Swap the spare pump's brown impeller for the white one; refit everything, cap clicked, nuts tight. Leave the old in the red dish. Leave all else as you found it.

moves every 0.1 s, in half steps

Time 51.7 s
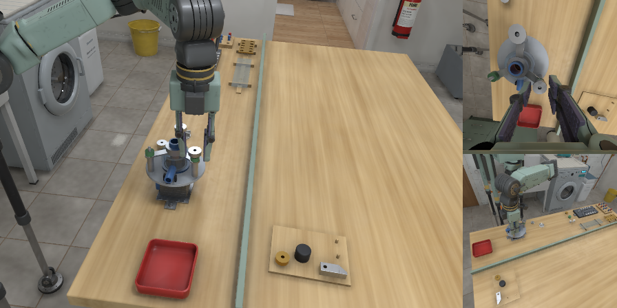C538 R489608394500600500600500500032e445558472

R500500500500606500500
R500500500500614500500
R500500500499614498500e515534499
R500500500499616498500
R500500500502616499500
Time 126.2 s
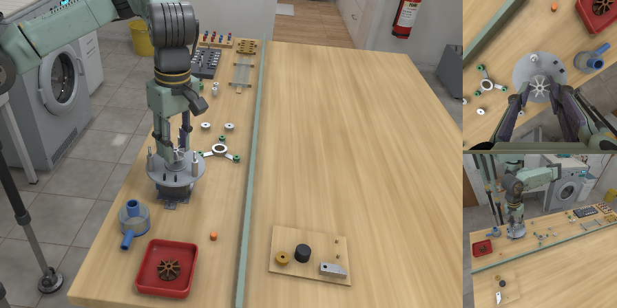C538 R478615402500600500428500431036e442564484

R500516500
R500514500
hold
hold
hold
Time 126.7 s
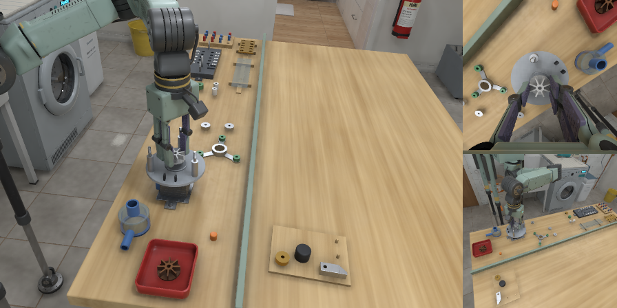C538 R478616402500600500428500431036e443564484

R500514500
R500522500
R500526500
R500524500
R500518500
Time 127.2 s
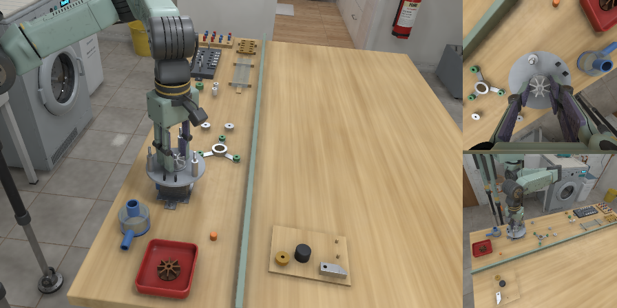C538 R478620402500600500428500431036e443566485

hold
hold
R500508500
R500502500500500500512
R500500500
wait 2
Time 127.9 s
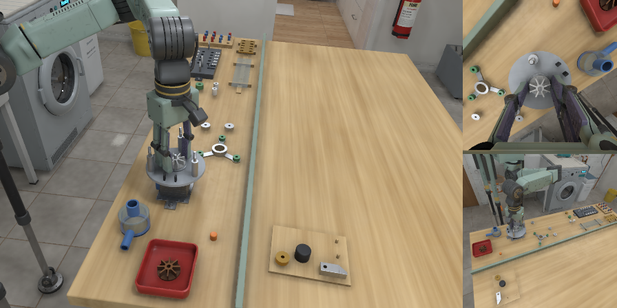C538 R478620402500600500428500431048e443566485

hold
hold
R500474500
R500446500
R500428500
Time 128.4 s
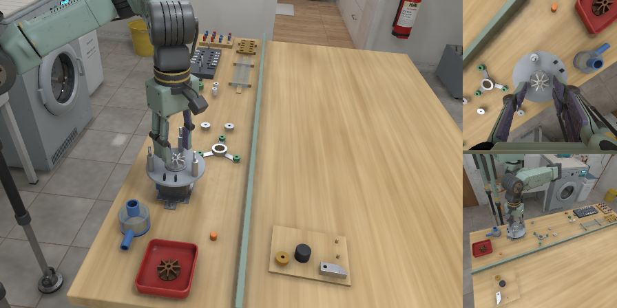C538 R478612402500600499428500431048e442563484

R501422496500498500479
R511428482502488499500
R525444460502478499500
R543474431501470502500
R557500410500466500500
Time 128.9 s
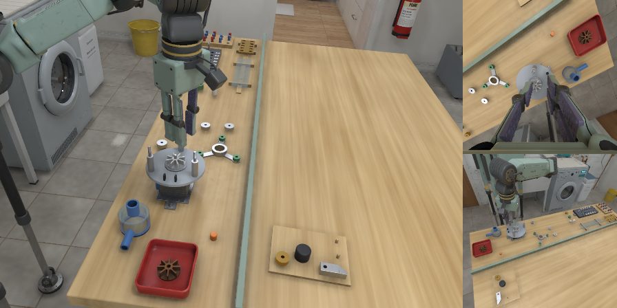C538 R485598391499600500442500419027e444555472

R563526404499464498500
R560546407499462498500
R550574421499460498500
R539594439499462498500
R527604460499464498500
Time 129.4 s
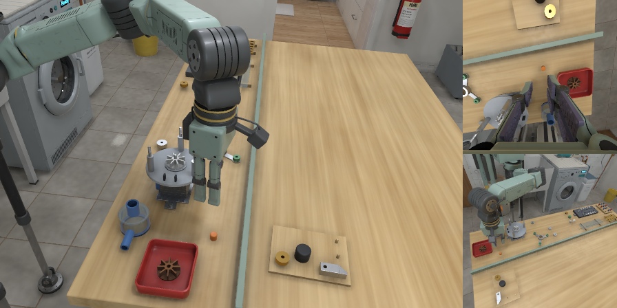C538 R498615370499600500473500404027e452562448

R516600478499468498500
R508578491499476498500
R501550497499486498500
R499524498499492498500
R500508500
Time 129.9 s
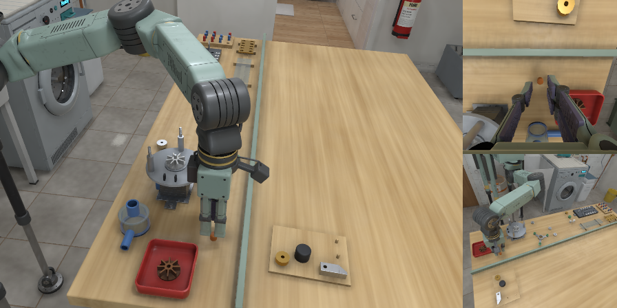C538 R500630367500600500490500401027e455569446

hold
hold
hold
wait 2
R500518500
R499536498
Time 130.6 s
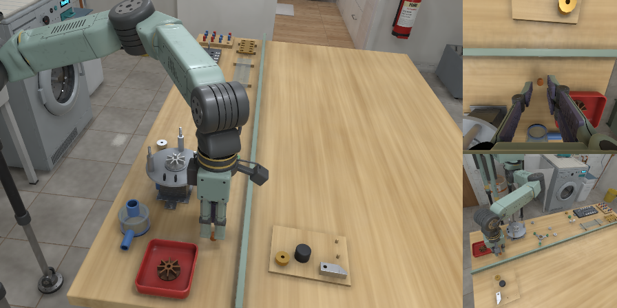C538 R500633368500600500490500401027e455570446

R499536498
R500526500500500500473
R500514500
hold
hold
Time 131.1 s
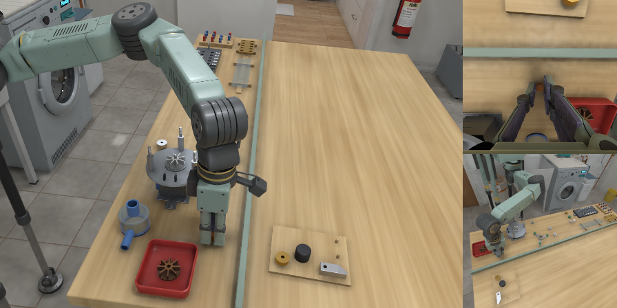C538 R500638367500600500490500401012e456573446

hold
hold
R501474502
R499444503
R496410508
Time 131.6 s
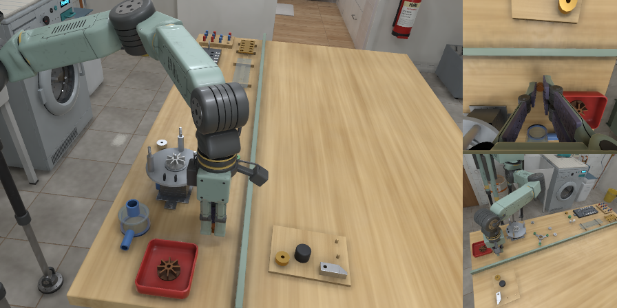C538 R499629368500600500490500401011e455570446

R492390513
R483384526
R474386542e478452535
R461404561e483474558
R451424577e479478576
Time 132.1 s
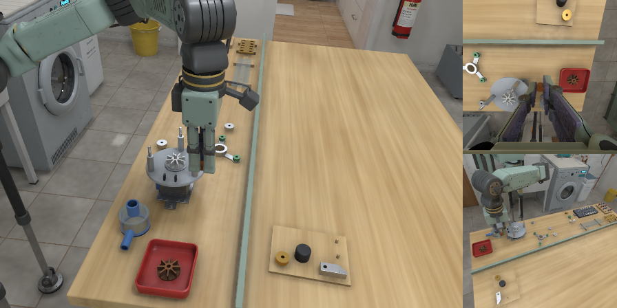C538 R492600379501600500490500401011e449558455

R444450592e470478594
R439474598
R444504588
R457534567
R477564539
